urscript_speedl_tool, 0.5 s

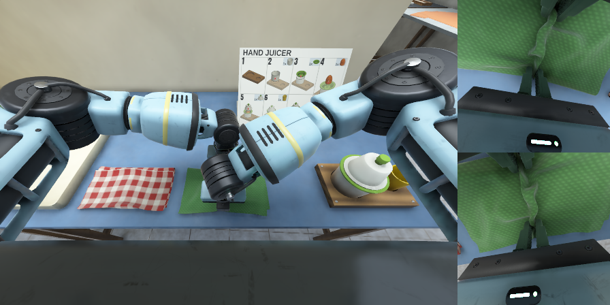R -13 480 162, 1 99 11, 100 0 -2, 10. L -8 481 262, 0 100 -8, -100 0 0, 9. Base. Head 0 54. Camera 496, 0 81 59, 100 0 0

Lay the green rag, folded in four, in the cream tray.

speedl(in_tool([0.004, 0.000, -0.028, -0.01, 0.00, 0.00]), a=5) # right
rq_move(243) # right
speedl(in_tool([0.004, 0.000, -0.028, 0.00, -0.01, 0.00]), a=5) # left
rq_move(252) # left
set_base([0.000, 0.000, 0.000])
set_head([0.00, 0.00])
